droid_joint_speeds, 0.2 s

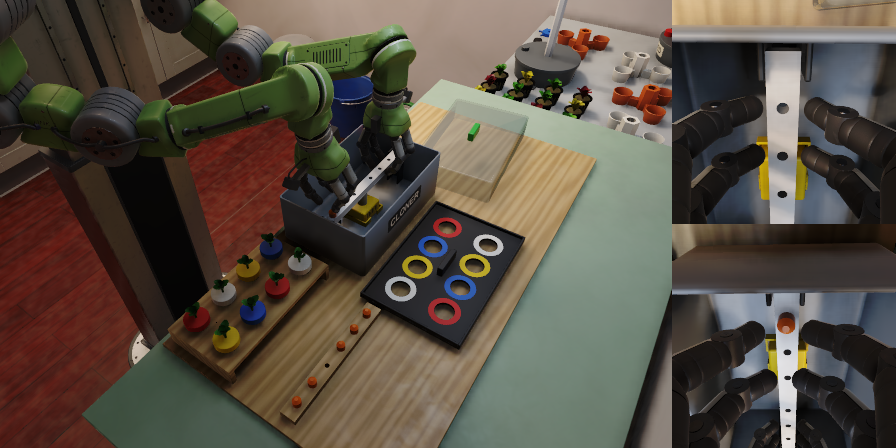R joints -35 -19 83 43 148 122 -5, 428 94 143, 2 22 -98, -100 0 -2, 22, tips 18 -19 146, 18 19 145, -18 13 146, -18 -13 146. L joints 14 -31 74 64 130 135 -66, 428 287 96, 0 0 -100, 100 -2 0, 25, tips 18 20 146, 18 -21 146, -18 -20 146, -18 20 146. Torso joints 802. Base. Camera 857 -464 774, -43 56 -71, 82 58 -3

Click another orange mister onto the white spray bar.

[0.33, -0.33, 0.05, 0.60, -0.66, 0.87, -0.85, 0.76, 0.000, 0.000, 0.000, 0.000, -0.013, 0.003, 0.000, 0.007, 0.002, 0.000, -0.006, 0.000, -0.31, 0.07, 0.27, -0.12, -0.30, 0.47, -0.01, 0.77, 0.000, 0.000, 0.000, 0.000, 0.007, 0.002, 0.000, 0.000, 0.000, 0.000, 0.000, 0.000, -0.004, 0.000, 0.000, 0.00]
